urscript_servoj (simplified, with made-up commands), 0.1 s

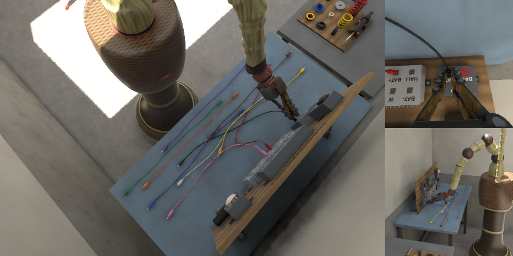R joints -42 37 74 53 36 -47 -10, 626 379 89, 85 19 -49, -21 98 1, 12. Torso joints 422. Base. Camera 680 -135 1046, -25 12 -96, 55 83 -4
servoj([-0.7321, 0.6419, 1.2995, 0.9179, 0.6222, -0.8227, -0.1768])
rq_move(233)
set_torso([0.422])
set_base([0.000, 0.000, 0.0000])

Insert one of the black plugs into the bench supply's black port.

servoj([-0.7213, 0.6606, 1.2807, 0.8955, 0.6188, -0.8176, -0.1851])
rq_move(254)
set_base([0.000, 0.000, -0.0001])
